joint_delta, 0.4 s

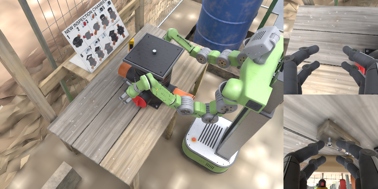R joints 8 48 5 52 57 -98 -111, 764 -180 58, 41 40 -82, -70 71 -1, 21, tips 18 -19 147, 18 18 147, -18 18 147, -18 -18 146. L joints 26 17 82 39 55 -131 119, 617 426 315, 55 14 -82, 10 -99 -10, 45, tips 19 30 147, 18 -31 146, -18 -31 147, -18 31 147. Torso joints 459. Base. Camera 121 1011 1474, 30 -47 -83, -84 -54 0

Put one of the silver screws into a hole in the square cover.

R500501499499500501499487t500507500i500493500m500493500r500507501 L500500500500500500500501t500499500i500500501m500500500r500500500 B500500500
